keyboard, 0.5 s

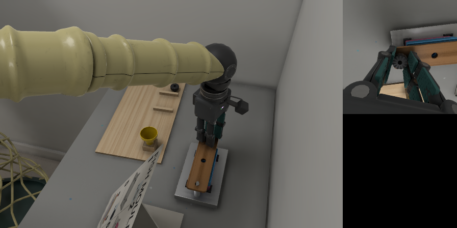R 87 619 532, 0 100 0, -63 0 -78, 27. Camera 711, -2 71 70, 100 2 0

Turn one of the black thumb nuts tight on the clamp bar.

> f1 e20 x11
